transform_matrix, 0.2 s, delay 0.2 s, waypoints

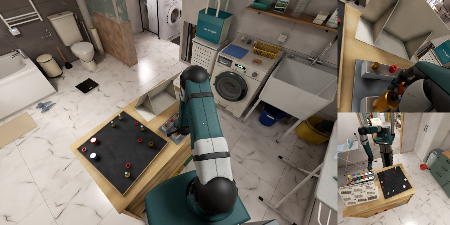R 516 -75 99, 0 0 -100, 98 -19 0, 20, tips 10 23 124, 23 71 125, 6 44 70. Base. Head -18 52. Camera 12 149 1001, 59 -19 -79, -31 -95 0
matrix: 0.191 0.982 0.003 0.516 0.982 -0.191 -0.003 -0.075 -0.003 0.003 -1.000 0.099; gripper: 0.020; thumb: 0.010 0.023 0.124; index: 0.023 0.071 0.125; middle: 0.006 0.044 0.070
base: 0.000 0.000 0.000
head: -0.317 0.904

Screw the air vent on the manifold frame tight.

matrix: 0.191 0.982 0.003 0.516 0.982 -0.191 -0.004 -0.075 -0.003 0.004 -1.000 0.099; gripper: 0.000; thumb: 0.007 0.043 0.124; index: 0.027 0.051 0.123; middle: 0.006 0.044 0.069
head: -0.309 0.905
